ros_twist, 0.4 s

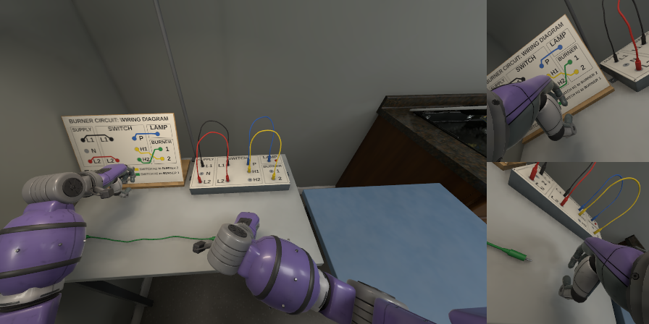R 336 -28 30, -4 -16 -99, 97 -26 0, 10, tips 18 29 107, 18 64 108, 6 44 74, -10 40 66. L 493 358 110, 19 -3 -98, -98 0 -19, 10, tips 17 -29 107, 18 -64 108, 6 -43 74, -10 -40 66. Base. Head -3 44. Camera 118 -4 570, 72 -4 -69, -5 -100 0

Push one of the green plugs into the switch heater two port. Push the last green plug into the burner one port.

right_twist: {linear: {x: 0.000, y: 0.000, z: 0.000}, angular: {x: 0.00, y: 0.00, z: 0.00}}
right_gripper: {position: 0.010}
right_thumb: {thumb_x: 0.000, thumb_y: 0.000, thumb_z: 0.000}
right_index: {index_x: 0.000, index_y: 0.000, index_z: 0.000}
right_middle: {middle_x: 0.000, middle_y: 0.000, middle_z: 0.000}
right_ring: {ring_x: 0.000, ring_y: 0.000, ring_z: 0.000}
left_twist: {linear: {x: -0.047, y: 0.125, z: -0.101}, angular: {x: 0.40, y: 0.23, z: -0.43}}
left_gripper: {position: 0.010}
left_thumb: {thumb_x: 0.000, thumb_y: 0.000, thumb_z: 0.000}
left_index: {index_x: 0.000, index_y: 0.000, index_z: 0.000}
left_middle: {middle_x: 0.000, middle_y: 0.000, middle_z: 0.000}
left_ring: {ring_x: 0.000, ring_y: 0.000, ring_z: 0.000}
cmd_vel: {linear: {x: 0.000, y: 0.000}, angular: {z: 0.000}}
head: {pan: 0.00, tilt: 0.00}
